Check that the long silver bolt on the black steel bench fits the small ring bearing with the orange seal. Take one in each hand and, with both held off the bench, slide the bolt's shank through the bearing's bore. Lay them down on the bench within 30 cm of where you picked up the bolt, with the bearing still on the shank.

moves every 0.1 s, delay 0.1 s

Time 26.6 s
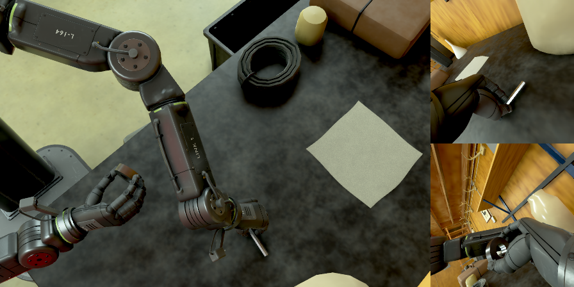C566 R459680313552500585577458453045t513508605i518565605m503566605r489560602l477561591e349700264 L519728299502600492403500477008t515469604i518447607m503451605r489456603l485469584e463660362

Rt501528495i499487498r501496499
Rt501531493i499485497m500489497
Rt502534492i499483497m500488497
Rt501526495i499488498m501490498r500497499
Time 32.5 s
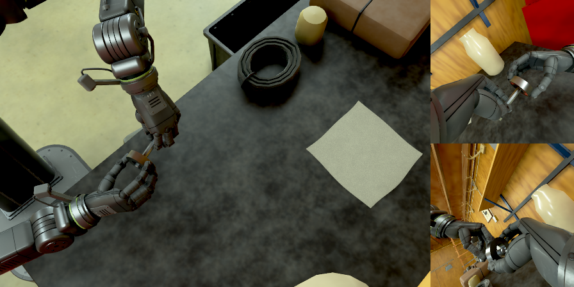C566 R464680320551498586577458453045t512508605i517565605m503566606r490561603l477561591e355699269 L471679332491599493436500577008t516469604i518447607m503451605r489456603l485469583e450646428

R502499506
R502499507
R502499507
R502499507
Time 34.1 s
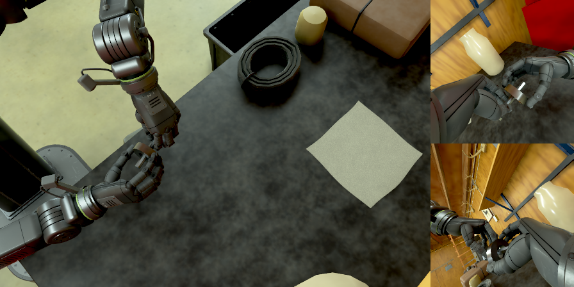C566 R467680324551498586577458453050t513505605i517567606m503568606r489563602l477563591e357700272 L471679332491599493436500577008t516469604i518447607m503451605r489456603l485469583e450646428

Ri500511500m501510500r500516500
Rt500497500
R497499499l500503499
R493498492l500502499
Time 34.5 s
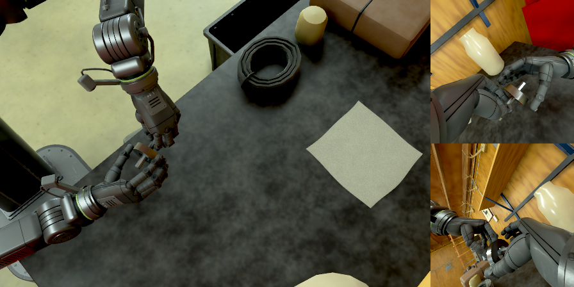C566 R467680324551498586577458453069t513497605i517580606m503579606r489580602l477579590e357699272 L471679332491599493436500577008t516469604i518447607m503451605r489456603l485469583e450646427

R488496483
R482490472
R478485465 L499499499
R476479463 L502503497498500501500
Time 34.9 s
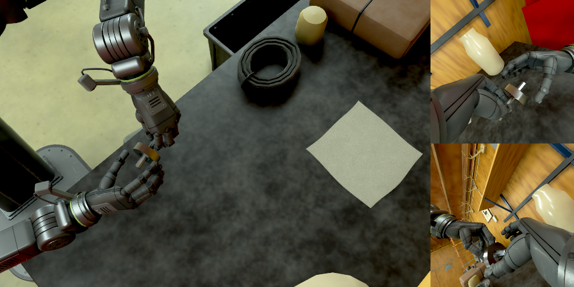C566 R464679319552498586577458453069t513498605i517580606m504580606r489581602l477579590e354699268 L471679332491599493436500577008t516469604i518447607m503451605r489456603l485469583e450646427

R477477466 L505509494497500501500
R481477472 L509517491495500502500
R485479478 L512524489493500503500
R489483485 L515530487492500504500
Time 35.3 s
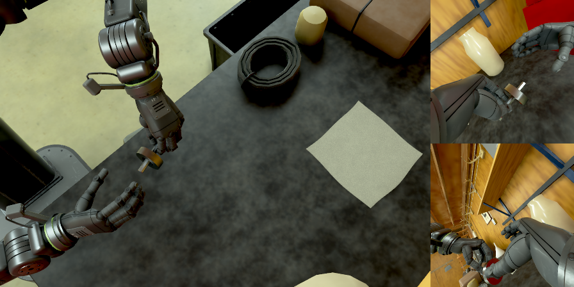C566 R457672308552498586577458452069t513498605i517580606m504580606r489581602l477579590e347695257 L473682330489599490437501577008t516469604i518447607m503451605r489456603l485469583e450646427

R492487490 L515534487492500505500
R495492495 L514537487492500504500
L513539489492500504500
L511540490492500503500
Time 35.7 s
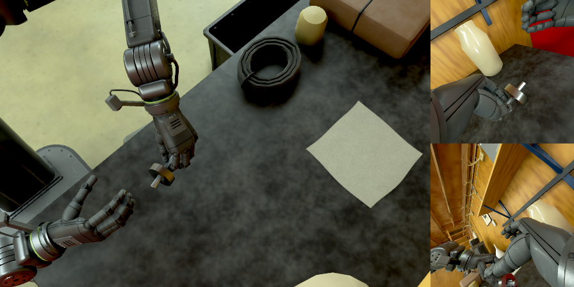C566 R454668304552498586577458453069t513498605i517580606m504580606r489581602l477579590e345692253 L478693325484597482437504577008t516469604i518447607m503451605r489456603l485469583e452648425

L509541492493500503500
R498499500 L507542493493500503500e509505488
L506541495494499503500e509505486
L504538496495499502500
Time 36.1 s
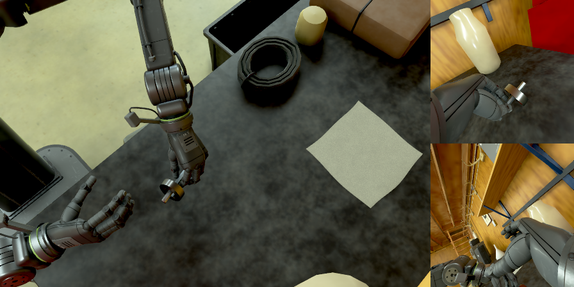C566 R454668303552498586577458453069t513498605i517580606m504580606r489581602l477579590e345692253 L482707322479594474437507577008t516469604i518447607m503451605r489456603l485469583e454650421

L502534498496499502500
L501529499496500501500
L500524499497500501500
L500519500
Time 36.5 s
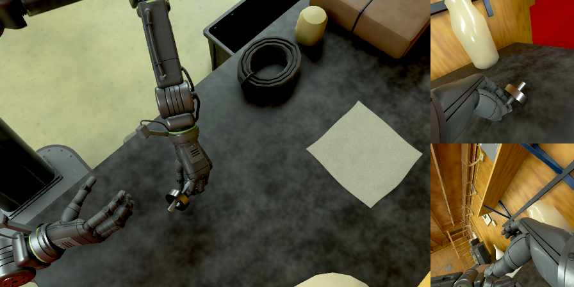C566 R454668303552498586577458453069t513498605i517580606m504580606r489581602l477579590e345692253 L483719321477592469436509576008t516469604i518447607m503451605r489456603l485469583e456652417

L499515500498500501500
L499510500
L498506500
L498503500
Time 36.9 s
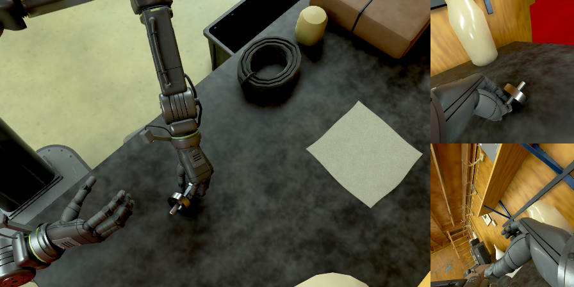C566 R454668303552498586577458453069t513498605i517580606m504580606r489581602l477579590e345692253 L484725320476591467436510576008t516469604i518447607m503451605r489456603l485469583e457653415

hold
hold
Lt499479491i500510497m500506497r501504498l500501498
Lt499494498i500503499m500502499r500501500l500500499
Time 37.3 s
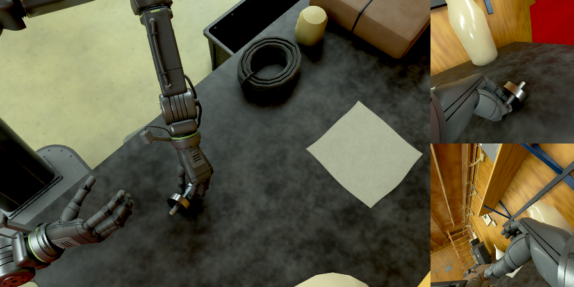C566 R454667303551498586577458453069t513498605i517580606m504580606r489581602l477579590e345692253 L483726320476591467436511576008t516469604i518447607m503451605r489456603l485469583e457654415

Lt500501500i500499500m500499500r500499500l500499501
Lt500501500i500499500m500499500r500498500l499498502
Lt499501500i500498500m500498500r500498500l499498501
Lt499502500i500497500m500497500r500497500l499498501
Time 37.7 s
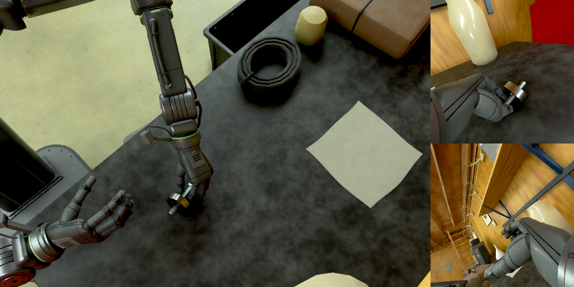C566 R454668303551498586577458453069t513498605i517580606m504580606r489581602l477579590e345692253 L483726320476591467436511576012t517471604i518445607m503450605r489455603l484469583e457654415

Lt498506500i500494499m500494500r500492500l497492503
Lt497512500i500492499m500489500r500485500l495477507
Li500494499m500491500r500488499l494476507
Lt498506500i500498499r500491499l497483504
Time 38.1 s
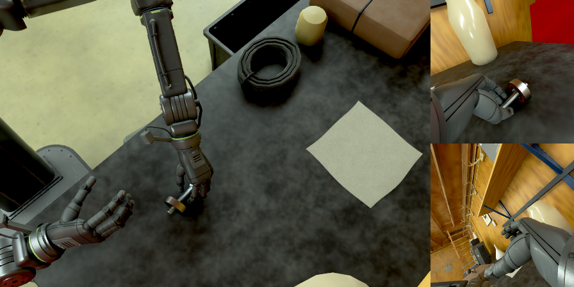C566 R454668303552498586577458453069t513498605i517580606m504580606r489581602l477579590e345692253 L483726320476591467436511576023t515477604i518440606m503444605r489446603l481459587e457654415

Ll499489501
Ll499493500
L498497500t499500500i500501500
L498489500
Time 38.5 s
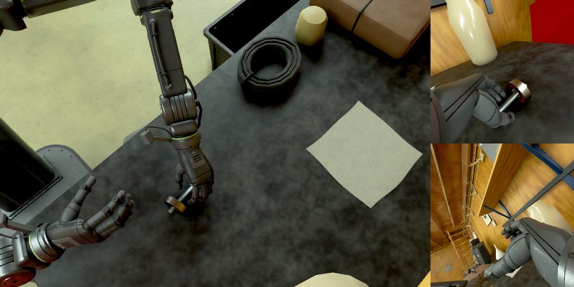C566 R454668303552498586577458453069t513498605i517580606m504580606r489581602l477579590e345692253 L483726320476591467436511576033t513483604i518438605m503438605r489438602l478439592e457654415

L496479501l500499500
L492466504
L487456507
L480449511
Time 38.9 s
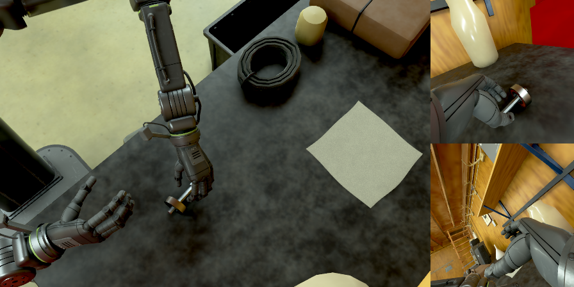C566 R454668303551498586577458453069t513498605i517580606m504580606r489581602l477579590e345692253 L483721321476591467436511576033t513483604i518438606m503438605r489437602l477437591e456652417

L474448515
L470453517
L469460517
L472469515
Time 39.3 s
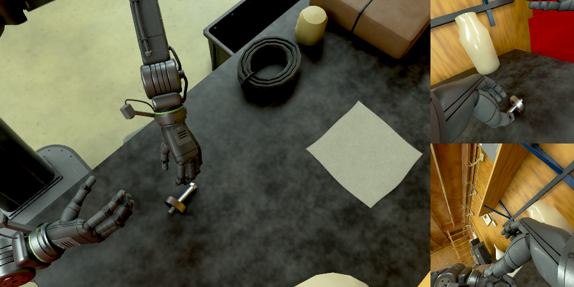C566 R454668303551498586577458453069t513498605i517580606m504580606r489581602l477579590e345692253 L476704325476591467436511576033t513483604i518438606m503438605r489437602l477437591e450649427

L476476512
L482483509
L487488507e490502509
L491493504e494503505
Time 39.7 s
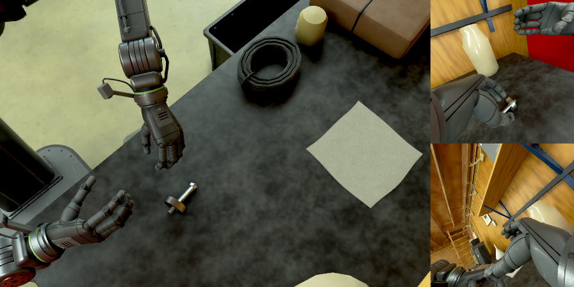C566 R454668303551498586577458453069t513498605i517580606m504580606r489581602l477579590e345692253 L468696330476591467436511576033t513483604i518438606m503438605r489437602l477437591e444648434

L495496502
hold
hold
hold
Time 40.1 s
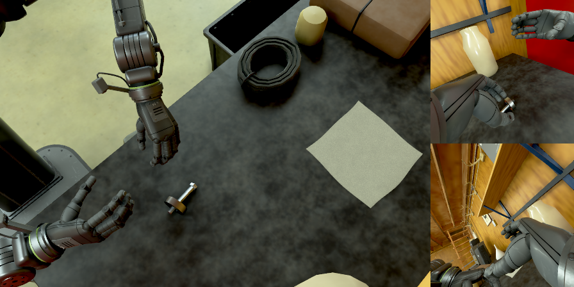C566 R454667303551498586577458453069t513498605i517580606m504580606r489581602l477579590e345692253 L467694331476591467436511576033t513483604i518438606m503438605r489437602l477437591e442649435

hold
hold
hold
hold
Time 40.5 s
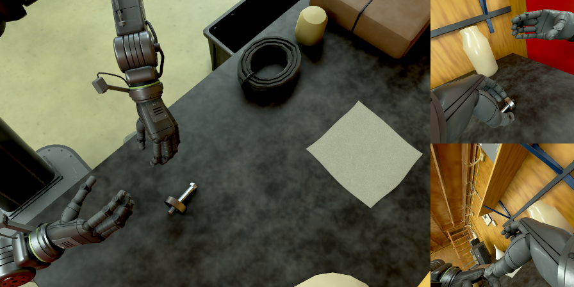C566 R454668303551498586577458453069t513498605i517580606m504580606r489581602l477579590e345692253 L467694331476591467436511576033t513483604i518438606m503438605r489437602l477437591e442649436

hold
hold
hold
hold
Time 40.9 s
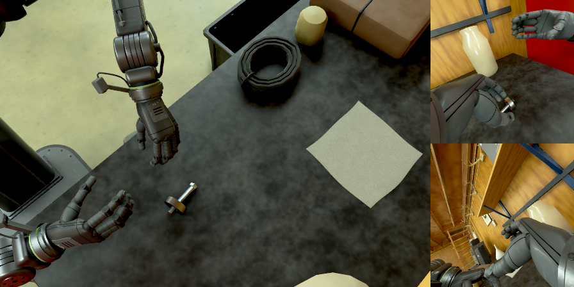C566 R454668303551498586577458453069t513498605i517580606m504580606r489581602l477579590e345692253 L467694331476591467436511576033t513483604i518438606m503438605r489437602l477437591e442649436

done
